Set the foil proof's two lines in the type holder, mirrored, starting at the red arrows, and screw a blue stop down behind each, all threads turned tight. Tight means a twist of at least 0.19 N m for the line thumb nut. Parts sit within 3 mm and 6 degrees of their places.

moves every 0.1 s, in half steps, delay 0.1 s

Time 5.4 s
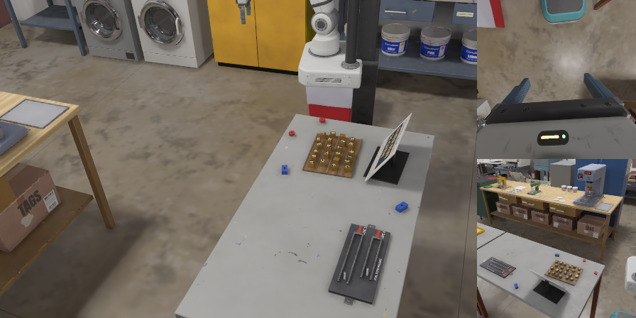C537 R497746869500600499475500403110e568638830

R498502499 B522481555
B524482558
B526483560
B527484561
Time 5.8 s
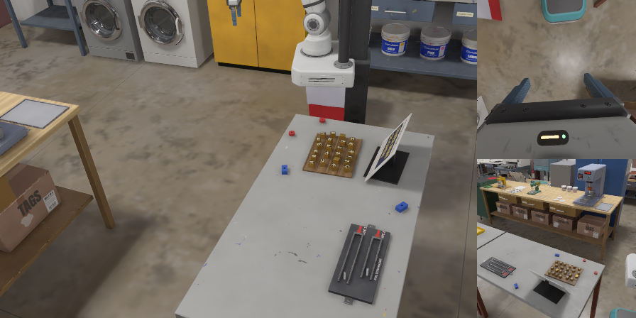C537 R485746866500600499480500402110e557638831

B528486563
B530487564
B532488565
R498500499 B534490567
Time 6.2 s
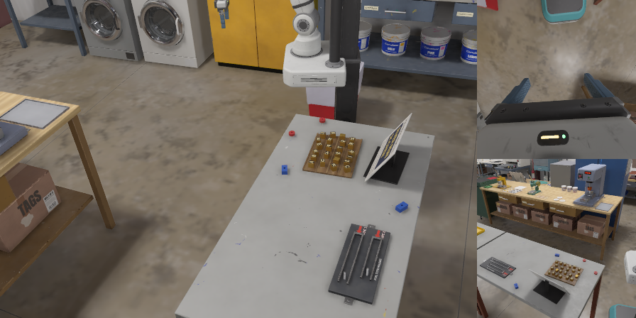C537 R469746861500600499486500401110e544638831

B535491569
B537493571
R501500498 B538495572
B540497574
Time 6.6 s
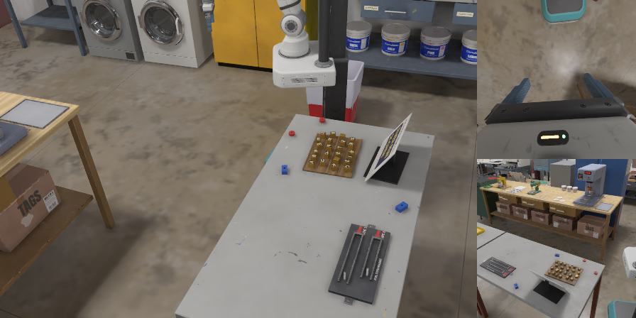C537 R450746853500600500494500400110e528638829

B541499575
B544501574
B545502573
B547504571
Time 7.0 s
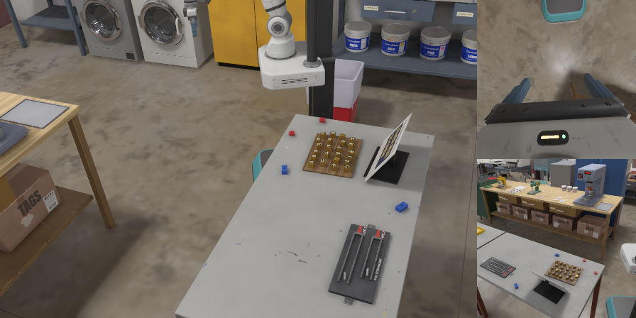C537 R429746841501600500504500400110e509638826

B548505569
B550507567
B551508563
B552509560
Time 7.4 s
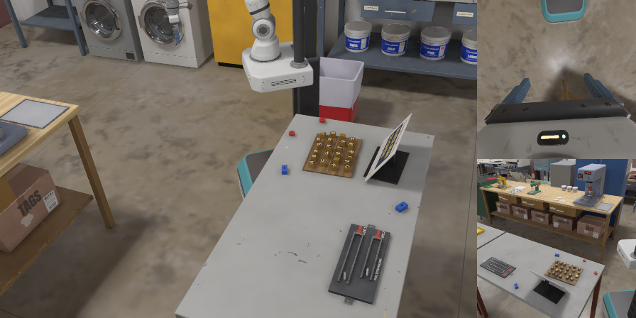C537 R407746824501600500517500401110e489638819

B553510555
B555511550
B556512543
B556511537
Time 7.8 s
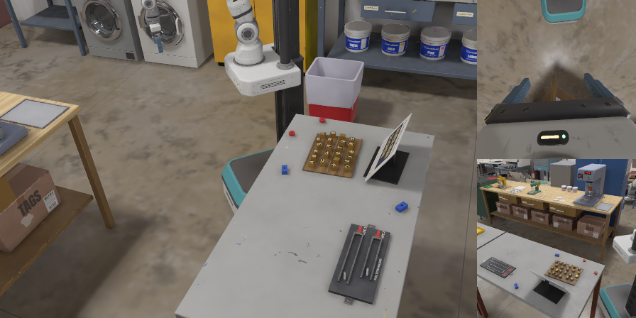C537 R386746800501600500532500405110e468638807

B556511534
B557512532
R500500500 B558512533
B558512536
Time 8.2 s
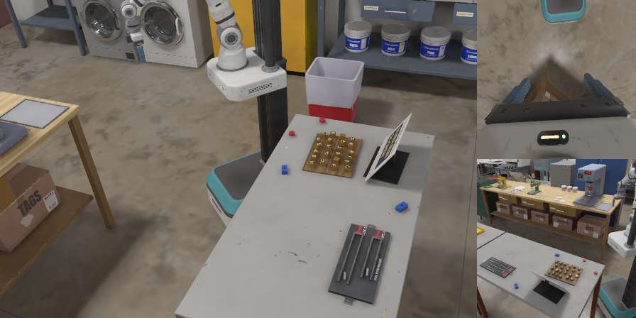C537 R367746778501600500542500409110e447638794

B559513537
B560513538
B560514538
B560514539
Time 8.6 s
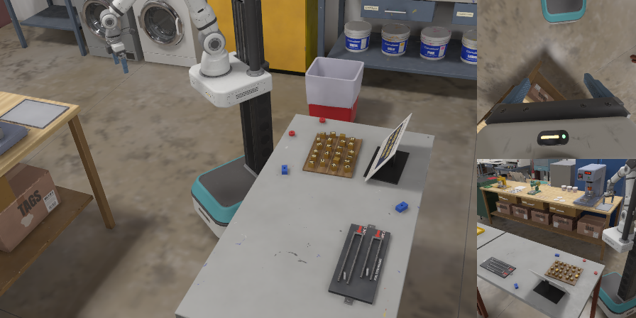C537 R349746752501600500553500415110e427638779

B560514538
B560515538
B560515539
B559516539
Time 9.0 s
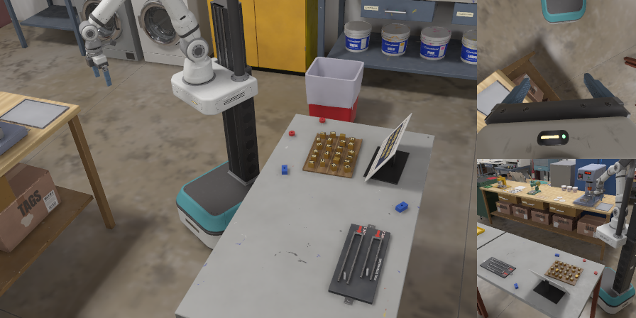C537 R334746725501600500562500422110e409638760

B559516539
B559517539
R501500498 B559517539
B558518538
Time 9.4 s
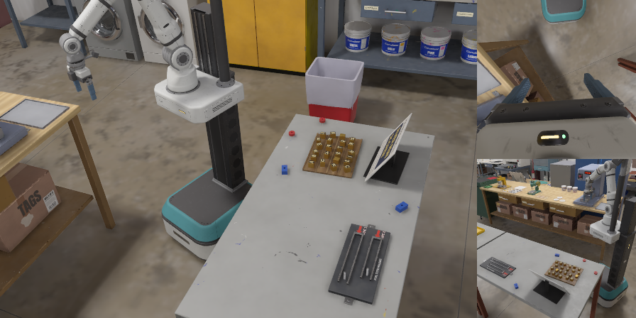C537 R323746695501600500571500430110e392638739

B557518538
B556519537
B555520537
B554520537
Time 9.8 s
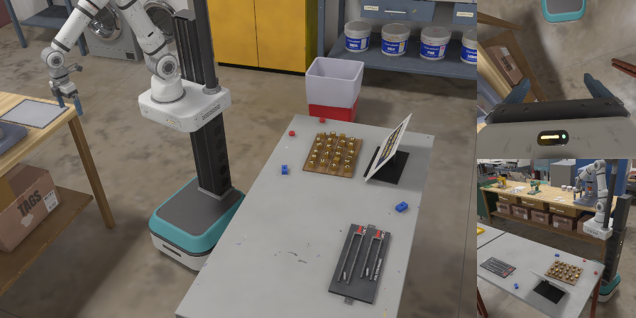C537 R315746665501600500579500439110e379638717

B554521537
B553522536
B553522536
B552523536
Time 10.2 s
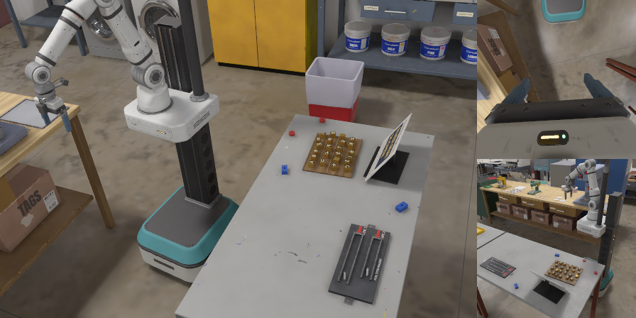C537 R310746636501600500586500448110e368638694

B551523534
B549524534
B548524533
B547525531
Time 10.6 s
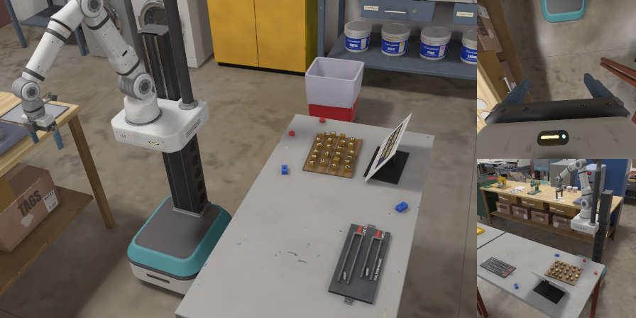C537 R310746607501600500591500458110e361638672

B547526530
B546526530
B546527528
B545527526
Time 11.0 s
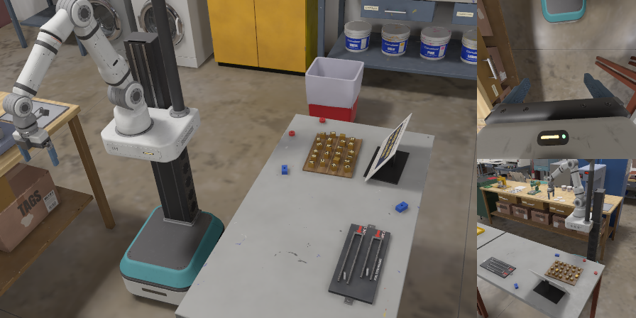C537 R312746581501600501595500468110e356638651

B544528526
B543528525
B543528523
B542529521
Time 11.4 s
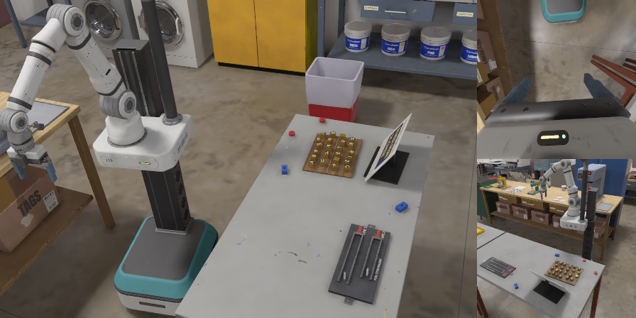C537 R317746559501600501597500476110e354638631

B541529520
B540529518
B540529517
B539529514
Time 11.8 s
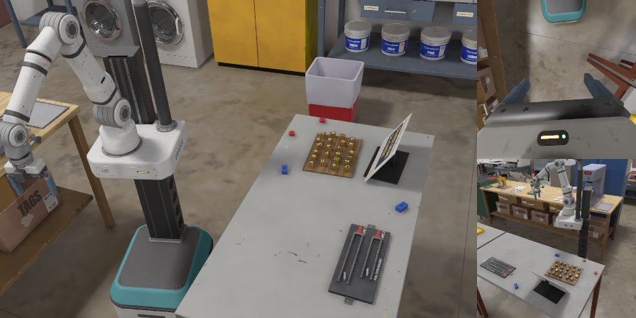C537 R323746540501600500599500485110e354638614

B537529513
B536529512
B534530511
R500500500 B533530510
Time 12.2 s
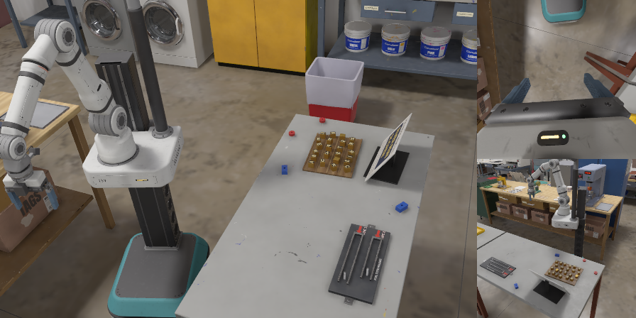C537 R328746524500600500600500491110e354638600

B531530509
B529530507
B527530505
B525531503
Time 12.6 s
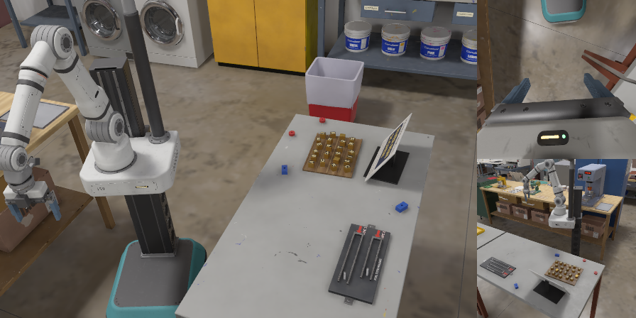C537 R334746511500600501600500496110e356638588

B523531501
B521531499
B519531497
B517531495
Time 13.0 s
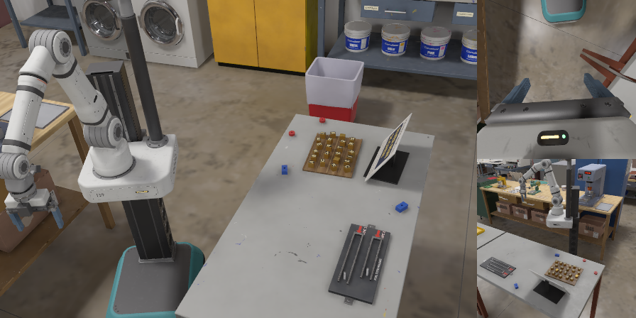C537 R338746502500600501600500500110e357638580

B515531493
B512531491
B510532490
B508532489
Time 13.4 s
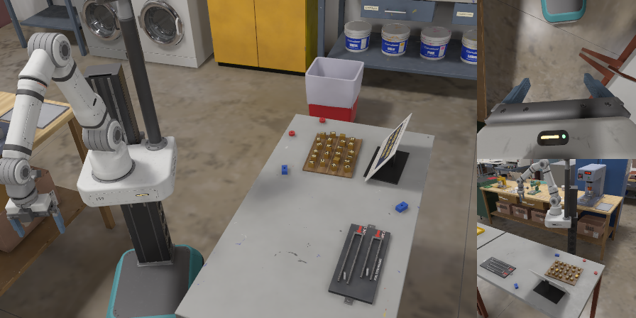C537 R340746497500600501600500502110e358638575

B506532490
hold
hold
hold
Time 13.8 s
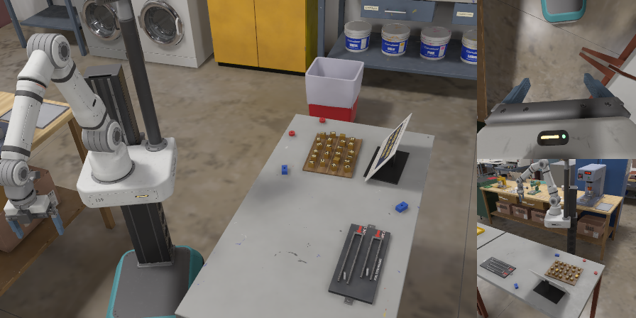C537 R339746496500600501600500502110e358638573

hold
hold
B500500500
B501500502
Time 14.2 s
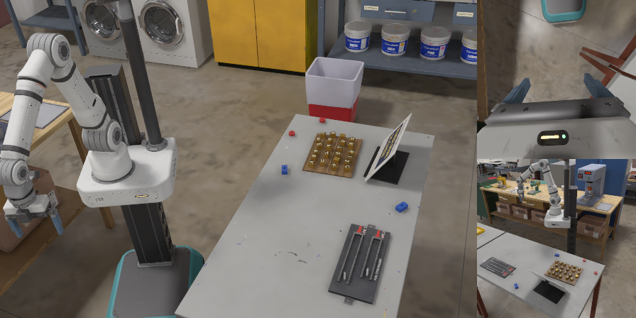C537 R339746496500600501600500501110e358638574

B503500507
B506500512
B508500520
B510500529
